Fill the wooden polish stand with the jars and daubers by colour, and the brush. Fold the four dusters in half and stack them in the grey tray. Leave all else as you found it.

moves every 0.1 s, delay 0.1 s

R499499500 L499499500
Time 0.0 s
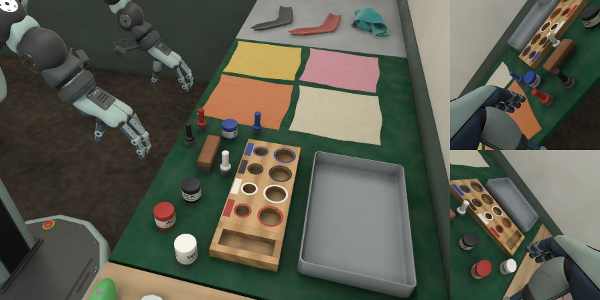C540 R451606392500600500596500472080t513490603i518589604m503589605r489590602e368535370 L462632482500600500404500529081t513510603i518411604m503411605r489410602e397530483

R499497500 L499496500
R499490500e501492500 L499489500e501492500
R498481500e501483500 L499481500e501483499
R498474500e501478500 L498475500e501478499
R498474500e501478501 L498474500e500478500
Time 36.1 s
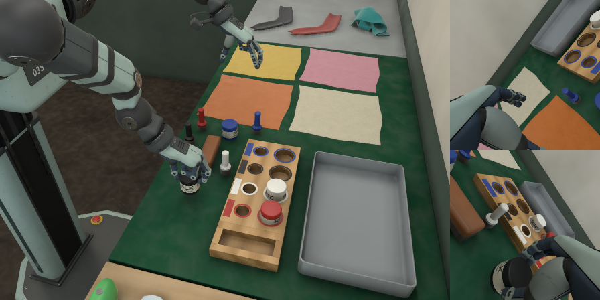C540 R479642407500600499599500488038t513512605i520563605m505563605r492534548e432540372 L510618487500600500405500530081t513511603i520411604m505411605r491466556e444515488

R525476506500497500500r500501499
R537486509500496500500
R543494510501496500500
R544499510500496500500
R544499510500496499500
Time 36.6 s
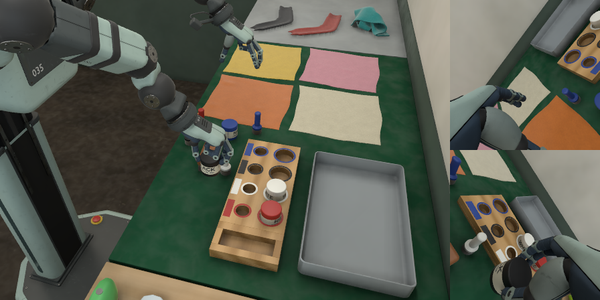C540 R494633411500600500600500493038t513512605i520563605m505563605r492535547e433540375 L510618487500600500405500530081t513511603i520411604m505411605r491466556e444515488

R543499510500496499500
R543499510500496499500
R542499510500496500500
R542499510501496500500
R539502509501496499500
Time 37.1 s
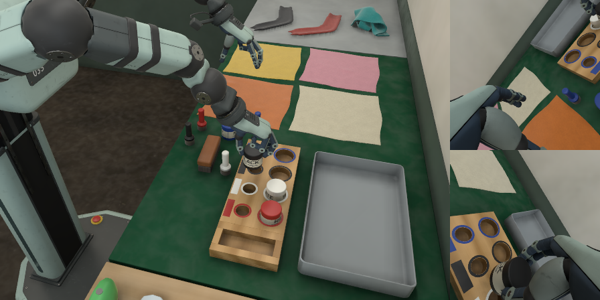C540 R517634416499600500600501501038t513512605i520563605m505563605r492536547e440549386 L510618487500600500405500530081t513511603i520411604m505411605r491466556e444515488

R533509507500497499500
R522515505500498499500
R510518502
R502516500
R499513499500500499500
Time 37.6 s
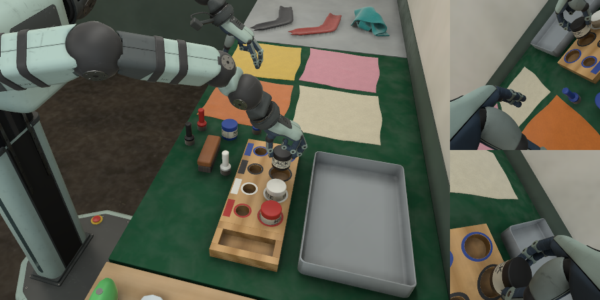C540 R533641420499600500600501506038t513512605i520563605m505563605r492536547e446566398 L510618487500600500405500530081t513511603i520411604m505411605r491466556e444515488

R498508499
R499502499500500499500
hold
R498499499
hold
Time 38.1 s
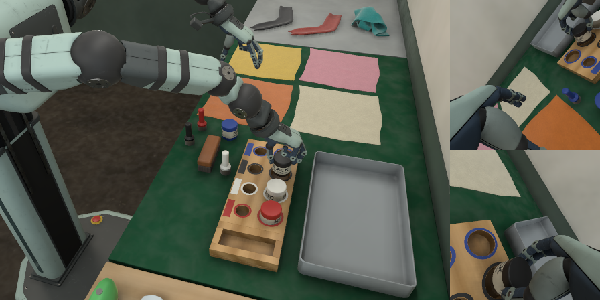C540 R533644420500600500600500506038t513512605i520563605m505563605r492536547e446567398 L510618487500600500405500530081t513511603i520411604m505411605r491466556e444515488

R498500499
R498501499
R498503499
R498505499m500490497r500501500
R498506500
R498507500
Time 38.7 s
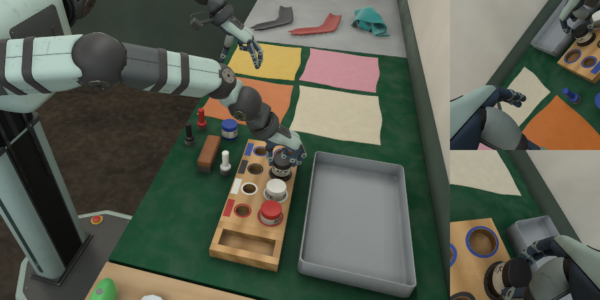C540 R533646420500600500600500506038t513512605i520563605m505563605r492536547e446569398 L510618487500600500405500530081t513511603i520411604m505411605r491466556e444515488

R498507500
R498507499
R498505499
R498503499
R498501500
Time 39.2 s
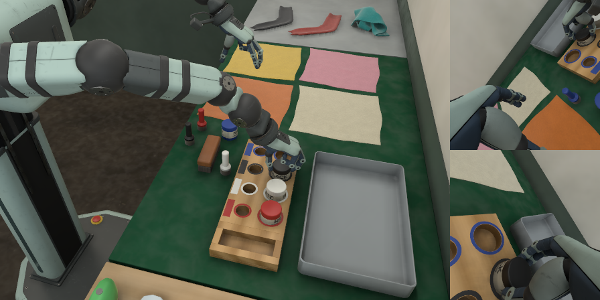C540 R533650420500600500600500506038t513512605i520563605m506563605r492536547e446572399 L510618487500600500405500530081t513511603i520411604m505411605r491466556e444515488

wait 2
Rt501514498i499494499m499493498
Rt500505500i500498500m500497500
Rt500499500i500501500m500501500
hold
Rt500499500i500501500m500501500
Ri500501500m500501500
R498500499t500497500i500503500m500503500
Rt500494500i500508500m500508500r500499502
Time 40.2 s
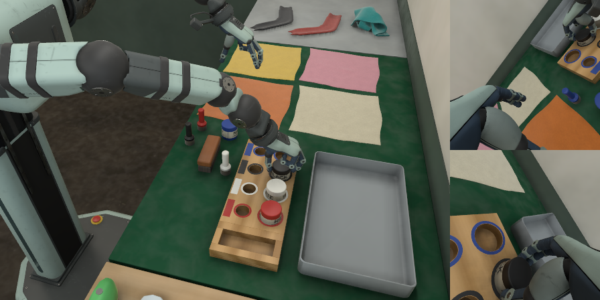C540 R533650420500600500600500506042t512510605i520565606m505565605r492536547e446572399 L510618487500600500405500530081t513511603i520411604m505411605r491466556e444515488

R498499499t500492500i500510500m500511500r500498505
Rt500493500i499509500m500510500r500498505
Rt500497500r500498505
Rm500502500r500499504
hold
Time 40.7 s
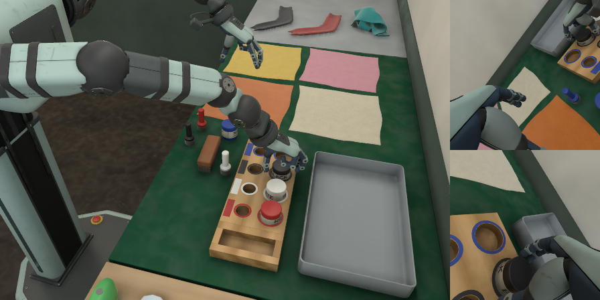C540 R533651420500600500600500506062t512502605i520576606m505576605r492534552e446572399 L510618487500600500405500530081t513511603i520411604m505411605r491466556e444515488

Rr500500502
hold
hold
R498494499
R498487499
R498479499
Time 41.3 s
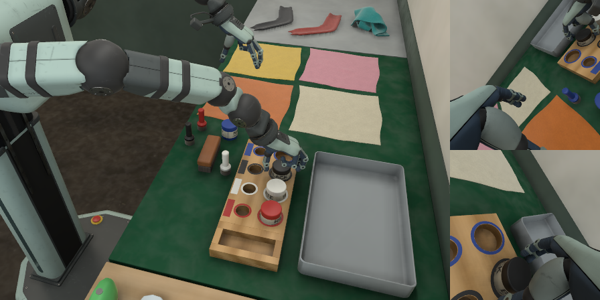C540 R533648420500600500600500506062t512502605i520576606m505577605r492534555e446570398 L510618487500600500405500530081t513511603i520411604m505411605r491466556e444515488

R497473500
R493469501
R486468502m500498500
R472477505t500504500i500496500m500495500e492470482
R459489508t500507500i500493500
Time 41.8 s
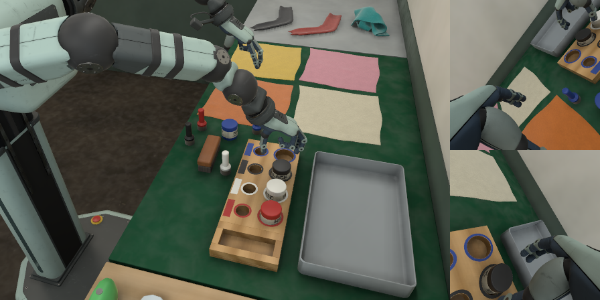C540 R529635421500600500600500506061t512502605i520576606m505576605r492534555e445559395 L510618487500600500405500530081t513511603i520411604m505411605r491466556e444515488

R453496510t500504500i500496500m500495500
R453498510t500503500i500497500m500495500
R456500509t500503500i500497500
R461502508m500497500
R470507507t500499500i500501500m500499500
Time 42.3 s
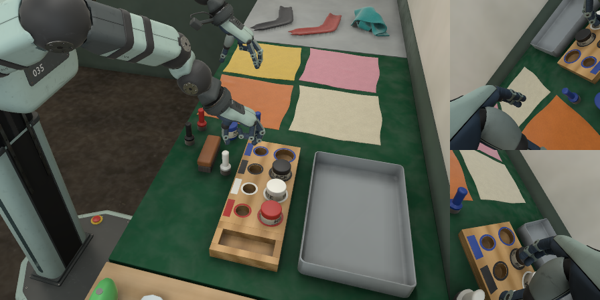C540 R504634426501600500600499506047t512509605i519569606m505568605r492534555e438544386 L510618487500600500405500530081t513511603i520411604m505411605r491466556e444515488

R479511505t500505499i500498499m500497499
R488513502t500501500i500499500m500499500
R495511500t500502500i500499500m500498500
R498506500i501500500m500501500
hold
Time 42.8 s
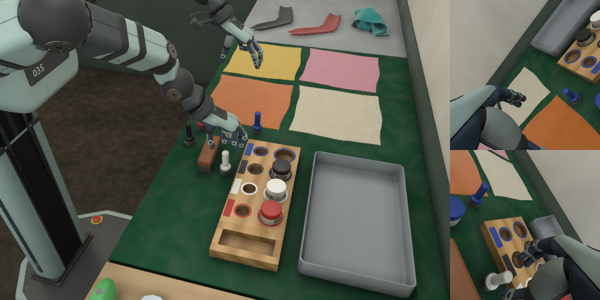C540 R499639428500600500600500506044t512511605i520568605m505566605r492534555e439546386 L510618487500600500405500530081t513511603i520411604m505411605r491466556e444515488

hold
hold
R499502499
R500504499
R499507499
R499509499
